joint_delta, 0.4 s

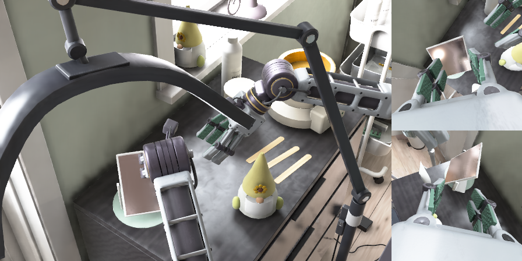R joints 37 43 -38 100 -115 63 -13, 669 -166 191, 45 50 -74, 73 -68 -1, 60. L joints 40 8 -33 89 -145 76 -6, 704 -27 224, 48 -46 -74, -70 -72 0, 60. Torso joints 393. Camera 161 559 1064, 44 -58 -68, -80 -59 -2

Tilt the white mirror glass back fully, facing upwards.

done
